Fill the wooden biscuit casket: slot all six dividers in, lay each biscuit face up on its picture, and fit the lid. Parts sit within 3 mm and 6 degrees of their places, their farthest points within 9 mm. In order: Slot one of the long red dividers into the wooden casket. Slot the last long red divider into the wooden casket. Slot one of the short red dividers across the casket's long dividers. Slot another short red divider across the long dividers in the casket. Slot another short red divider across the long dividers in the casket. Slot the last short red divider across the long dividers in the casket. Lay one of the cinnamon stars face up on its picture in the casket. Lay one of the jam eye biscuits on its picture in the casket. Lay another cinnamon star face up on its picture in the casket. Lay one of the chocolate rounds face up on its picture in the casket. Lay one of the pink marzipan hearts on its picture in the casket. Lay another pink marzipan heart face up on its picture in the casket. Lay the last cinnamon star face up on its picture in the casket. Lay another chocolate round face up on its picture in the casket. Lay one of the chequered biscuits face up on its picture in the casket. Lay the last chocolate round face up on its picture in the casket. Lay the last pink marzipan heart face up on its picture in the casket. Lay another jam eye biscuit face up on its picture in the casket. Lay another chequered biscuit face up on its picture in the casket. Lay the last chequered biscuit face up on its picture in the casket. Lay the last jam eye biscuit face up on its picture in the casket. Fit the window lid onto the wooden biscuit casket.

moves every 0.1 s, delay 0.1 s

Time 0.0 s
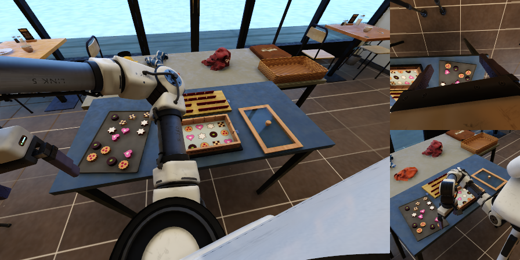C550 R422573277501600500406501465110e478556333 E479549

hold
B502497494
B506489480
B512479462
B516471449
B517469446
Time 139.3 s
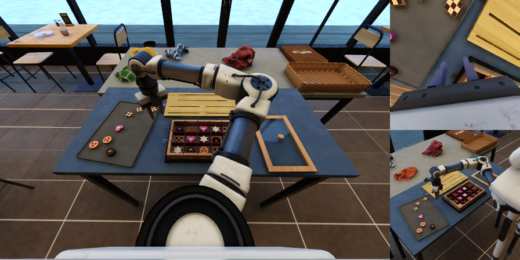C552 R455616362501600499580500559038e539562327 E500552

R447503520500506501500
R447503520500506501500
R448503520500507500500
R450505520501507500500
R456509518501506500500
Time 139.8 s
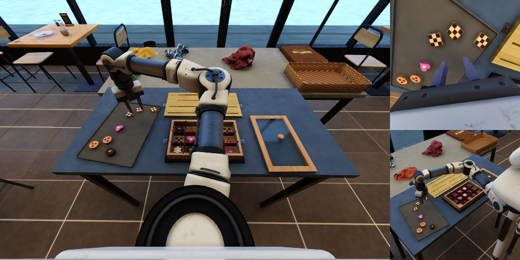C552 R428617373501600498587500549038e512562336 E500552

R465514514501504500500
R477516509501503500500
R489516504
R497512502
hold
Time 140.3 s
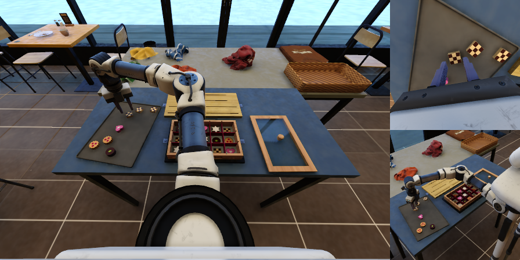C552 R415624378501600499590500544038e495567338 E500552

hold
hold
R501500500
hold
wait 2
R500507499
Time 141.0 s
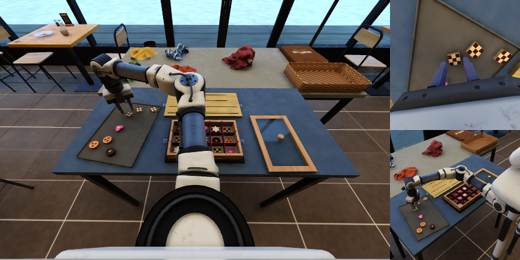C552 R415625378500600499590500544038e495567338 E500552

R500513499
R500515499
R500511500
R500506500
hold
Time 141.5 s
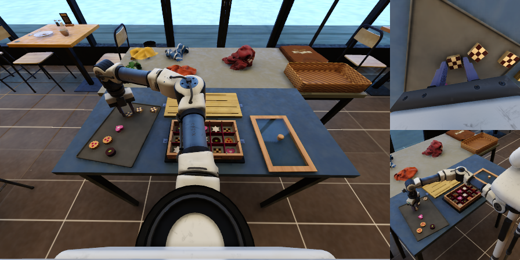C552 R415630378500600499590500544038e496569338 E500552

hold
R500500500500500500497
hold
hold
R500500500500500500497
hold
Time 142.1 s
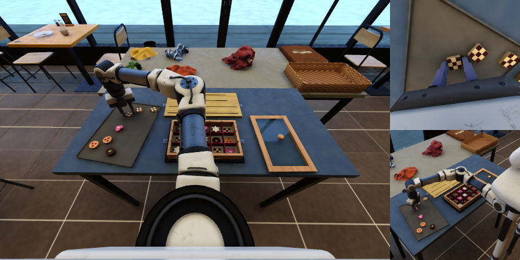C552 R415630378500600499590500544033e496569338 E500552

R500500500500500500497
hold
R500500500500500500497
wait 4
R500485500
R502471499e502490499
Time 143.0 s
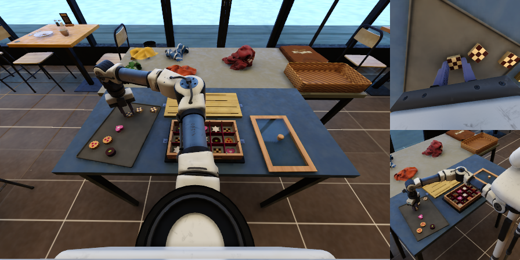C552 R415630378500600499590500544030e496569338 E500552

R512460493500503500500
R525463485500506500500
R539474477500508500500
R548488472499510500500
R552497469499511500500
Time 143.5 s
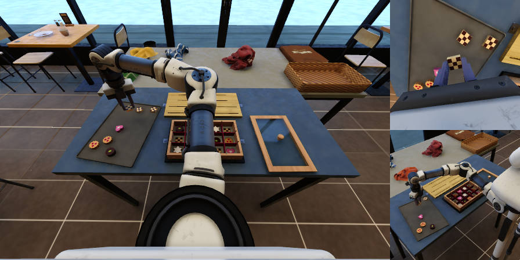C552 R424614372500600500592500538030e506562337 E500552

R553501469499511500500
R553501468499511500500
R554501469499511500500
R553501469499511500500
R553501469499511500500
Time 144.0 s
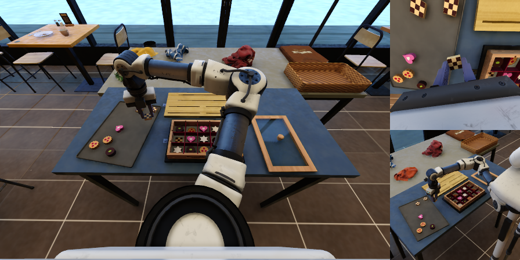C552 R450614357500600500598500520030e535559328 E500552

R553502469500511500500
R552502469500511500500e549502463
R546504472499510499500
R537507478499508499500
R523511486499505500500
